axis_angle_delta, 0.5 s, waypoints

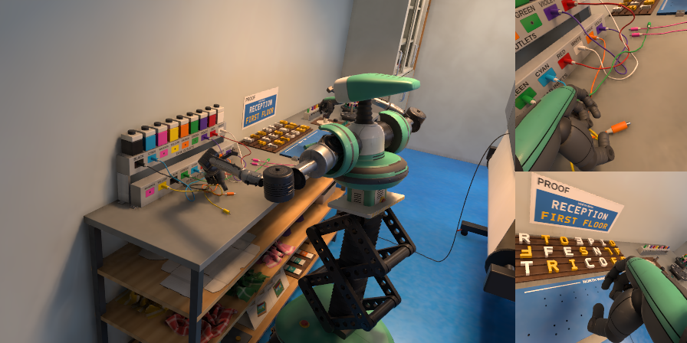R 490 -342 222, 24 12 -96, 89 -42 17, 13, tips 18 27 106, 17 67 108, 6 43 74, -10 40 66, -21 39 60. L 405 389 40, -18 -37 -91, -89 45 0, 13, tips 17 -27 106, 17 -66 107, 6 -43 74, -10 -40 66, -21 -40 59. Base. Camera -708 1403 756, 63 -68 -39, -70 -70 9

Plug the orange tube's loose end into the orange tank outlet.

right position: 0.0 0.0 0.0; rotation: 0.33 0.00 -0.94 0.9; gripper: 1.3; thumb: 0.0 0.0 0.0; index: 0.0 0.0 0.0; middle: 0.1 0.0 0.0; ring: 0.0 0.0 0.0; little: 0.0 0.0 0.0
left position: -0.3 -0.8 -1.0; rotation: 0.68 0.13 0.72 0.1; gripper: 0.9; thumb: 0.0 -0.3 -0.1; index: 0.0 0.3 -0.1; middle: 0.0 0.0 -0.1; ring: 0.0 0.1 -0.1; little: 0.0 0.0 0.0
base: 0.0 0.0 0.0
